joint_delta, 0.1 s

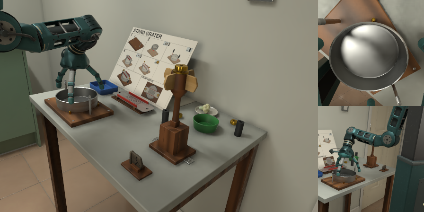R joints -33 4 92 40 -102 84, 299 227 74, 0 0 -100, 71 -70 0, 148, tips 0 -93 147, 80 46 148, -80 46 148. Torso joints 798. Base. Camera 300 -632 411, 32 85 -42, 94 -32 7

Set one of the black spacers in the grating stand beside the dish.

R541506550510475560499t500512506i489494505m511494505 B500500500
